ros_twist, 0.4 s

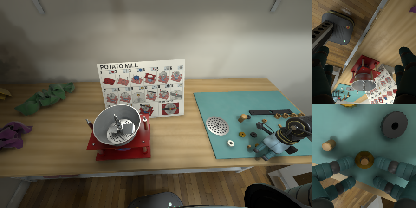R 250 -527 843, 0 0 -100, 39 -92 0, 26, tips 18 -21 109, 19 22 109, -19 22 109, -19 -21 109. L 247 472 1162, 9 -22 -97, 93 36 0, 112, tips 19 66 131, 19 -66 131, -19 -66 131, -19 66 131. Base. Camera 127 -13 1411, 65 -11 -76, -16 -99 0

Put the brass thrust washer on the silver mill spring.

right_twist: {linear: {x: 0.000, y: 0.000, z: 0.000}, angular: {x: 0.00, y: 0.00, z: 0.00}}
right_gripper: {position: 0.018}
right_thumb: {thumb_x: 0.000, thumb_y: -0.001, thumb_z: -0.001}
right_index: {index_x: 0.000, index_y: 0.003, index_z: -0.001}
right_middle: {middle_x: 0.000, middle_y: -0.013, middle_z: -0.001}
right_ring: {ring_x: 0.000, ring_y: 0.013, ring_z: -0.001}
left_twist: {linear: {x: 0.000, y: 0.000, z: 0.000}, angular: {x: 0.00, y: 0.00, z: 0.00}}
left_gripper: {position: 0.112}
left_thumb: {thumb_x: 0.000, thumb_y: 0.000, thumb_z: 0.000}
left_index: {index_x: 0.000, index_y: 0.000, index_z: 0.000}
left_middle: {middle_x: 0.000, middle_y: 0.000, middle_z: 0.000}
left_ring: {ring_x: 0.000, ring_y: 0.000, ring_z: 0.000}
cmd_vel: {linear: {x: 0.000, y: 0.000}, angular: {z: 0.000}}
